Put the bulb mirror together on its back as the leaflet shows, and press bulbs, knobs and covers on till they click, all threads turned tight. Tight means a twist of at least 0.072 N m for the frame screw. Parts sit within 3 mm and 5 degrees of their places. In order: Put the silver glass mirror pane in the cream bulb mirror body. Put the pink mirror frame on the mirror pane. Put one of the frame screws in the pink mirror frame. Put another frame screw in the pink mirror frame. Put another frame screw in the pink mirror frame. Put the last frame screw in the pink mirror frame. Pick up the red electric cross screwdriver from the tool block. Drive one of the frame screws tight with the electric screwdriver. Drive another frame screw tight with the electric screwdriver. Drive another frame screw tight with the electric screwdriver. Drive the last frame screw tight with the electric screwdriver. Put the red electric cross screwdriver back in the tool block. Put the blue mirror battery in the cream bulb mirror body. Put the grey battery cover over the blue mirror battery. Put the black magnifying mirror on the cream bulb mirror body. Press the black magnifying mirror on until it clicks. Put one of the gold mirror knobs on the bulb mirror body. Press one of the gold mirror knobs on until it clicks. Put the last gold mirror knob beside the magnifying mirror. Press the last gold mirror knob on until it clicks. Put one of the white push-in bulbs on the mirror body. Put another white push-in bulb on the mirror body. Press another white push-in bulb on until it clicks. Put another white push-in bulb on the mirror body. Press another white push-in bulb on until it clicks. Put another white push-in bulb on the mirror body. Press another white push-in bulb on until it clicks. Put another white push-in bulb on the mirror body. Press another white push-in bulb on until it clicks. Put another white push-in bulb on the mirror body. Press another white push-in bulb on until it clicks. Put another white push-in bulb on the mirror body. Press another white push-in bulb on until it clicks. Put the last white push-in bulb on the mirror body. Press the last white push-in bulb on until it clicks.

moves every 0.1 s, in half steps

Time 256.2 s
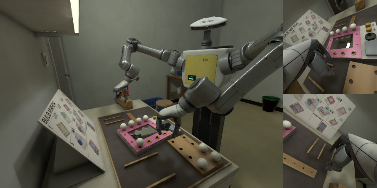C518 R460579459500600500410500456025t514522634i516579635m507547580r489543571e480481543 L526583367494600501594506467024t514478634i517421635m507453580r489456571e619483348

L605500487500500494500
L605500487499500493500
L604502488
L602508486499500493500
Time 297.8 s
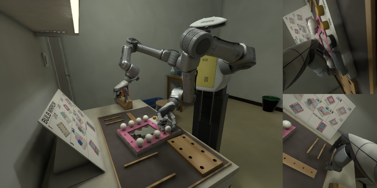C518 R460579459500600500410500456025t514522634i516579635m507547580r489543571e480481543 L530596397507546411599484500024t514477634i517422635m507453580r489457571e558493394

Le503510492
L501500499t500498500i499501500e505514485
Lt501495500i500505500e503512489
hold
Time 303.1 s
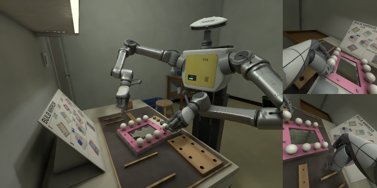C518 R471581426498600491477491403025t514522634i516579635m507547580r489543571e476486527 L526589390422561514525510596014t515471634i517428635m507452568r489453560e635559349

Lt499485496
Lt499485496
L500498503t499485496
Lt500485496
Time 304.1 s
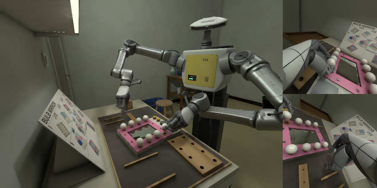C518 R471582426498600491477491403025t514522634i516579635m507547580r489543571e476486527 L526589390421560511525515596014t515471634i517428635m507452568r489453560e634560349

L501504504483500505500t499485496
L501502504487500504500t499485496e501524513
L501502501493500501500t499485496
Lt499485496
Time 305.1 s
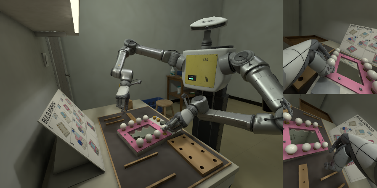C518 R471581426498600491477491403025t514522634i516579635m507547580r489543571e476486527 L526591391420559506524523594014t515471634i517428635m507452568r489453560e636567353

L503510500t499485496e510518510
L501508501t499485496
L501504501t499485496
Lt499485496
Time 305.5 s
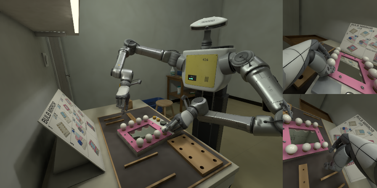C518 R471582426498600491477491403025t514522634i516579635m507547580r489543571e476486527 L526593390420559506524523594014t515471634i517428635m507452568r489453560e637570354

Lt499485496
Lt499485496
Lt499492498i501508498
Lt500501500i500501500
Li500499500
hold
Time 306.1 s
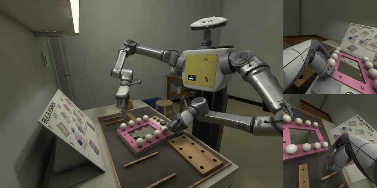C518 R471581426498600491477491403025t514522634i516579635m507547580r489543571e476486527 L526593390420559506524523594017t515473634i517427635m507452568r489453560e637570354

Lt500501500i500499500
Li500499500
Lt499503500i500497500
hold
Li500497500m500501504r500502503
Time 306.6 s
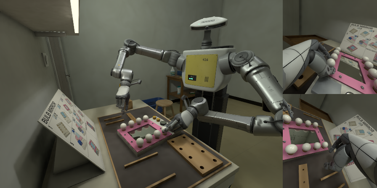C518 R471581426498600491477491403025t514522634i516579635m507547580r489543571e476486527 L526593390420559506524523594021t514475634i517424635m507452568r489453560e637570354

Lm500502507r500503507
L508486500t500501500m500502508r500503507
L524466499m500500507r500501506
R511494495 L534446495497502497500t500504500i500497500m500499505r500500504
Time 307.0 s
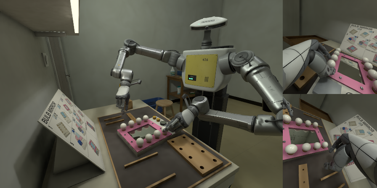C518 R471582426498600491477491403025t514522634i516579635m507547580r489543571e476486527 L527591390420559507524523594021t514476634i517422635m507454575r489457567e639569354

R527486483 L534434490496506490500t499507500i500493500m500500502r500500503e515444469
R549482462 L529434478495510483500t498510500i499491500m500500502e515420461
R571488444500502500500 L525444463492512474500t498511500i499489500r500500501e521404458
R584494432501504501500 L523458451490514471500t499510500i500490500e530396461
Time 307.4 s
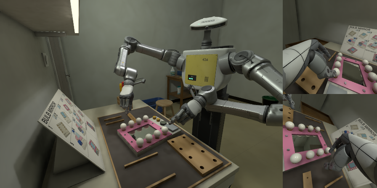C518 R479579419498600491477491403025t514522634i516579635m507547580r489543571e478481518 L534578386428569509533523592036t513486634i516413636m507453579r489457571e643554346

R592496428501506501500 L522464447490514471500e535394467
R592496428500506500500 L519466444491514470500
R591498431500504500500 L517468443491514470500
R589498431499504501500 L515470442491514470500
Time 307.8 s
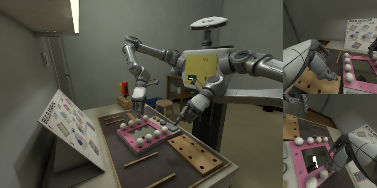C518 R498579404498600492473491404025t514522634i516579635m507547580r489543571e480483501 L538573374445583510546521586046t512492634i516406636m507453580r489457571e651533341

R589498431499504501500 L516472441490514471500
R589502431500504500500e536514404 L516476450490512474500
R589506431500504500500e543514402 L513480464492510480500
R577512442499504501500 L505486479496506487500
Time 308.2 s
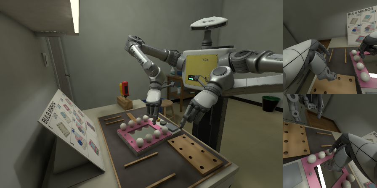C518 R516580389498600492470492405025t514522634i516579635m507547580r489543571e487485481 L542568364461592509557517580046t512492634i516406636m507453580r489457571e656519340

R552522462
R525524482
R507522496 L500498506499500499500
R501520501
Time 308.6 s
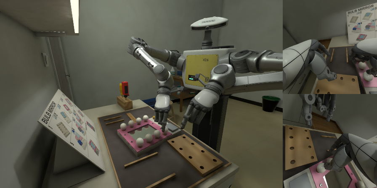C518 R523585383497600492469491405025t514522634i516579635m507547580r489543571e491490473 L542568362464593508559515580046t512492634i516406636m507453580r489457571e656517340

R500518503
R500518503
R500524503
R498526504t500499501
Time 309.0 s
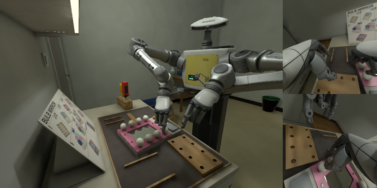C518 R523586383497600492469491405024t514523633i516579635m507547580r489543571e491491472 L543568362464593508559516580046t512492634i516406636m507453580r489457571e656517340

R500526503
hold
hold
Rt500498502
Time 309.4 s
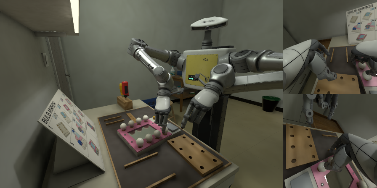C518 R523586383497600493469493405024t514523633i516579635m507547580r489543571e491491472 L542568362464593508559516580046t512492634i516406636m507453580r489457571e656517340

hold
L497500500
hold
Rt499497501 L497500500
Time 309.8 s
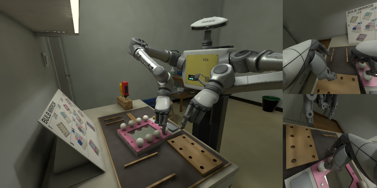C518 R523586383497600493469493405024t514523634i516579635m507547580r489543571e491491472 L542568362464593508559516580046t512492634i516406636m507453580r489457571e656517340

hold
hold
R497500503t499495501i500502500
R497476506t499494501
R490458510t498491500i500505500
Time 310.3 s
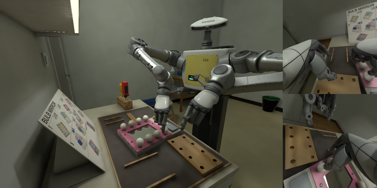C518 R523585383497600493469493405029t513519635i516581635m507547580r489543571e491490473 L542569362464593508559515580046t512492634i516406636m507453580r489457571e656517340

R481452526t499493499i500508500
R457464551t499493499i500510500
R435476569t499494499i500509500
R421486577e463482587
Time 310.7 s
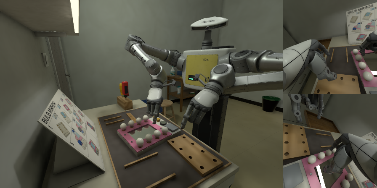C518 R515578392496600491469491405042t512510634i516591635m507547580r489543571e486484485 L542568362464593508559516580046t512492634i516406636m507453580r489457571e656517340

R421492579e469482590
R422494578e474486587
R425492578
R424490580
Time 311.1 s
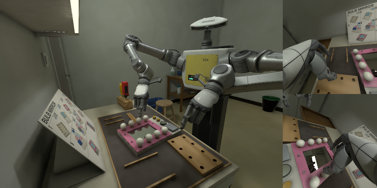C518 R498576407496600491470490405046t512508634i516593635m507547580r489543571e480481504 L542568362464593508559516580046t512492634i516406636m507453580r489457571e656517340

R422494581
R422494578
R422494578e500486576
R422492578
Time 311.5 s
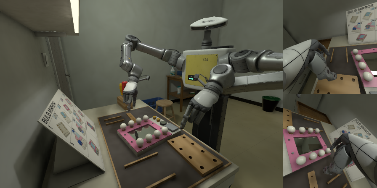C518 R480575426497600491470491405046t512508634i516593635m507547580r489543571e479478523 L542568362464593508559516580046t512492634i516406636m507453580r489457571e656517340

R425492575
R440494562
R459498544
R479500522
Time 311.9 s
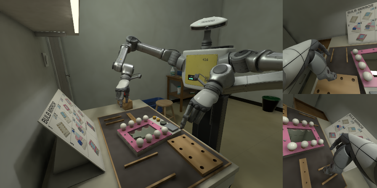C518 R468574437497600491469491405046t512508634i516593635m507547580r489543571e479479537 L542568362464593508559516580046t512492634i516406636m507453580r489457571e656517340

hold
hold
R504498502
hold
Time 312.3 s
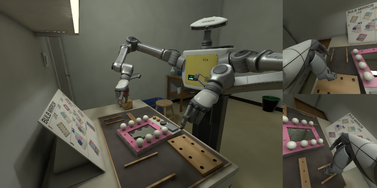C518 R468574437497600491469491405046t512508634i516593635m507547580r489543571e479479538 L542568362464593508559515580046t512492634i516406636m507453580r489457571e656517340

hold
L501498501
hold
hold
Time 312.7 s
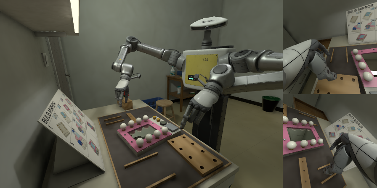C518 R468574437497600491469491405046t512508634i516593635m507547580r489543571e479479538 L542568362464593508559516580046t512492634i516406636m507453580r489457571e656517340

hold
hold
hold
hold
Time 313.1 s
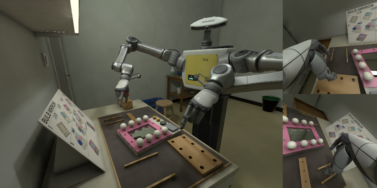C518 R468574437497600491469491405046t512508634i516593635m507547580r489543571e479479538 L542568362464593508559516580046t512492634i516406636m507453580r489457571e656517340

done
